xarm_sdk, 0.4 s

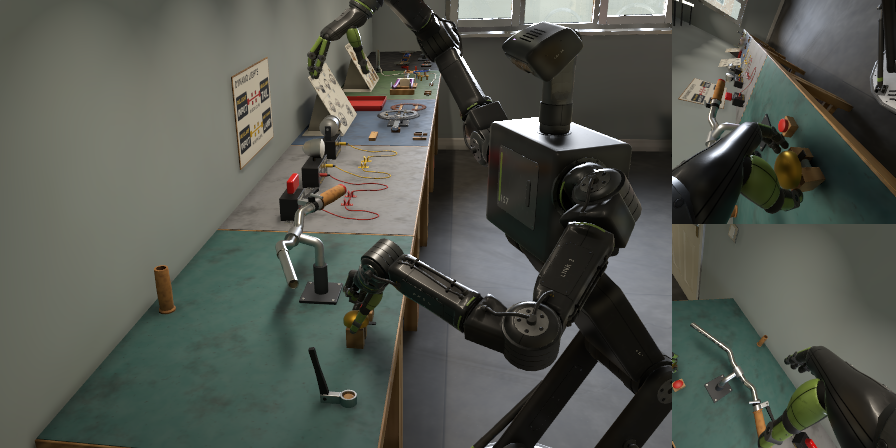R 404 -281 517, 0 0 -100, 100 0 0, 96, tips 15 -12 123, 21 106 124, 4 106 125, -13 107 122, -28 104 102. L 466 26 56, 38 -17 -91, 42 91 0, 61, tips 15 -9 124, 24 -85 126, 6 -86 125, -10 -40 66, -21 -39 59. Base. Camera 790 1208 765, -22 -90 -37, -97 25 -4
right.set_servo_cartesian([404.4, -281.3, 517.0, -179.9, -0.1, 89.9])
right.set_gripper_position(850)
right.move_thumb(15.0, -12.1, 123.1)
right.move_index(21.1, 105.6, 124.2)
right.move_middle(4.0, 106.3, 125.3)
right.move_ring(-12.5, 106.7, 121.6)
right.move_little(-28.1, 104.4, 102.2)
left.set_servo_cartesian([465.6, 26.3, 56.0, 179.7, 24.7, 155.1])
left.set_gripper_position(543)
left.move_thumb(15.2, -9.3, 124.4)
left.move_index(23.8, -85.2, 125.6)
left.move_middle(6.3, -86.0, 125.4)
left.move_ring(-9.9, -40.0, 65.6)
left.move_little(-21.3, -39.0, 59.5)
base.move(0.0, 0.0, 0.0)

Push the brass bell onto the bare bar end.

right.set_servo_cartesian([404.7, -281.5, 516.8, -180.0, -0.2, 89.9])
left.set_servo_cartesian([465.6, 26.4, 56.1, 179.7, 24.7, 155.2])
left.set_gripper_position(448)
left.move_thumb(15.2, -11.3, 124.4)
left.move_index(23.8, -76.7, 125.6)
left.move_middle(6.1, -76.9, 125.4)
left.move_ring(-10.0, -40.1, 65.4)
left.move_little(-21.0, -39.6, 59.3)
base.move(0.1, 0.1, 0.0)
